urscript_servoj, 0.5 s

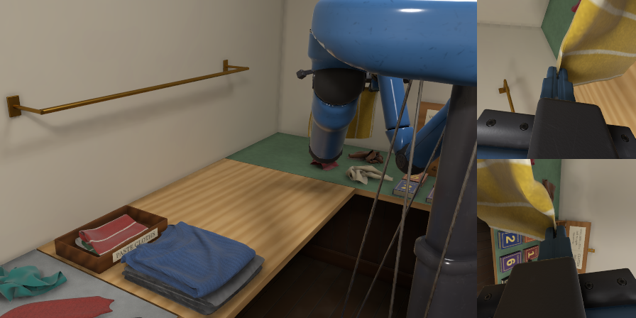R joints -7 31 126 -27 -101 -78, 629 -246 481, 78 -35 -52, 48 -22 85, 2. L joints -26 43 99 -2 -83 -89, 703 -80 481, 78 -34 -53, -48 21 -85, 2. Torso joints 751. Base. Camera -786 715 769, 90 -29 -33, -30 -95 2
servoj([-0.1248, 0.5356, 2.1931, -0.4665, -1.7603, -1.3541]) # right
rq_move(248) # right
servoj([-0.4541, 0.7439, 1.7253, -0.0326, -1.4523, -1.5489]) # left
rq_move(249) # left
set_torso([0.751])
set_base([0.000, 0.000, 0.0000])

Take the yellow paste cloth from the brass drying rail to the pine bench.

servoj([-0.2479, 0.4978, 2.0084, -0.6360, -1.7253, -1.1087]) # right
rq_move(255) # right
servoj([-0.3316, 0.7431, 1.5229, 0.1958, -1.3535, -1.7688]) # left
rq_move(255) # left
